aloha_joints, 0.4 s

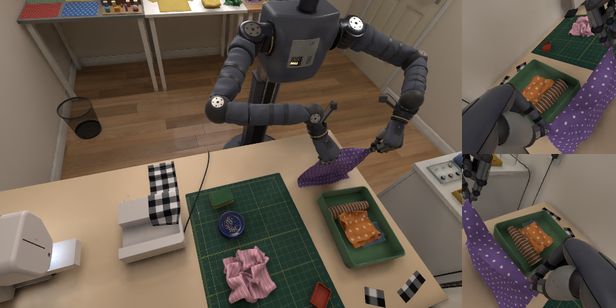R joints 71 38 -78 113 54 -64 56, 510 -31 978, -9 18 -98, 91 41 -1, 0, tips 14 40 126, 17 51 125, 6 45 63, -10 43 56, -22 42 51. L joints 66 62 -71 112 74 -53 26, 517 190 979, -10 -18 -98, -88 47 0, 0, tips 13 -42 125, 16 -53 126, 6 -45 62, -10 -43 56, -22 -42 51. Torso joints 728. Base. Camera 874 -573 1677, -54 23 -81, 28 96 8
[1.144, 1.076, -1.242, 1.959, 1.297, -0.930, 0.454, 0.00, 0.013, -0.042, 0.125, 0.016, -0.053, 0.126, 0.006, -0.045, 0.062, -0.010, -0.043, 0.056, -0.022, -0.042, 0.051, 1.231, 0.661, -1.362, 1.969, 0.942, -1.116, 0.985, 0.00, 0.014, 0.040, 0.126, 0.017, 0.051, 0.125, 0.006, 0.045, 0.063, -0.010, 0.043, 0.056, -0.022, 0.042, 0.051, 0.728, 0.000, 0.000, 0.000]

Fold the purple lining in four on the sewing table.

[1.089, 1.104, -1.258, 2.002, 1.250, -0.889, 0.483, 0.00, 0.018, -0.067, 0.114, 0.021, -0.028, 0.114, 0.006, -0.044, 0.063, -0.010, -0.044, 0.056, -0.021, -0.041, 0.051, 1.176, 0.678, -1.379, 2.011, 0.887, -1.100, 1.023, 0.00, 0.018, 0.069, 0.114, 0.022, 0.026, 0.114, 0.006, 0.045, 0.063, -0.010, 0.043, 0.056, -0.021, 0.042, 0.051, 0.728, 0.000, 0.000, 0.000]
